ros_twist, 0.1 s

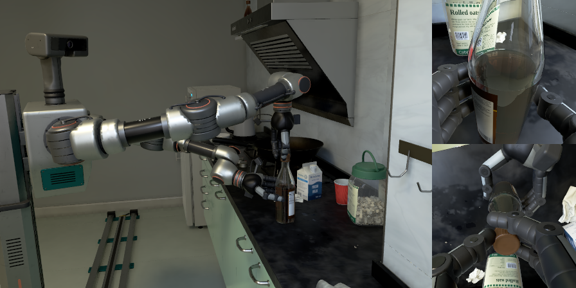R 729 -321 237, 1 0 -100, 36 93 0, 20, tips 0 -17 143, 23 -7 140, 0 20 147, -23 17 147. L 732 -319 94, 64 -72 -26, -74 -67 0, 59, tips 0 38 145, 23 -38 146, 0 -39 146, -23 -37 146. Base. Camera 31 -1404 546, 38 90 -20, 92 -39 -3

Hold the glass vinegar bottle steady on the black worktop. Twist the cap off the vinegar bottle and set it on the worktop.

right_twist: {linear: {x: 0.002, y: -0.019, z: 0.002}, angular: {x: -0.05, y: -0.06, z: 2.13}}
right_gripper: {position: 0.006}
right_thumb: {thumb_x: 0.000, thumb_y: 0.000, thumb_z: 0.000}
right_index: {index_x: 0.000, index_y: 0.000, index_z: 0.000}
right_middle: {middle_x: 0.000, middle_y: 0.000, middle_z: 0.000}
right_ring: {ring_x: 0.000, ring_y: 0.000, ring_z: 0.000}
left_twist: {linear: {x: 0.000, y: 0.000, z: 0.000}, angular: {x: 0.00, y: 0.00, z: 0.00}}
left_gripper: {position: 0.044}
left_thumb: {thumb_x: 0.000, thumb_y: 0.000, thumb_z: 0.000}
left_index: {index_x: 0.000, index_y: 0.000, index_z: 0.000}
left_middle: {middle_x: 0.000, middle_y: 0.000, middle_z: 0.000}
left_ring: {ring_x: 0.000, ring_y: 0.000, ring_z: 0.000}
cmd_vel: {linear: {x: 0.000, y: 0.000}, angular: {z: 0.00}}
